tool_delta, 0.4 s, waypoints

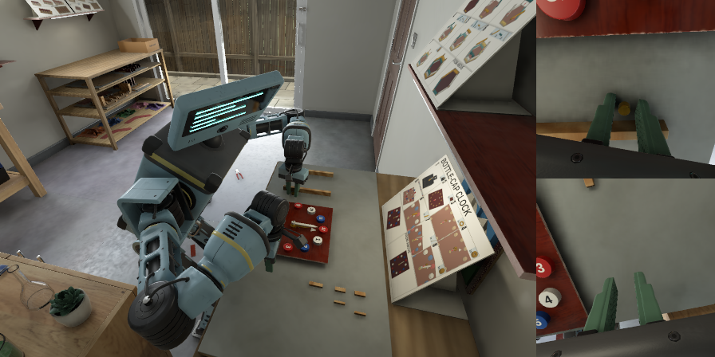R -9 653 495, -1 100 -1, -26 -1 -97, 21. L 83 729 907, 0 100 0, -87 0 49, 24. Base. Camera 1606, -1 59 81, 100 3 0

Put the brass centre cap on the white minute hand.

R501499500 L500501503499500500483 B500500500
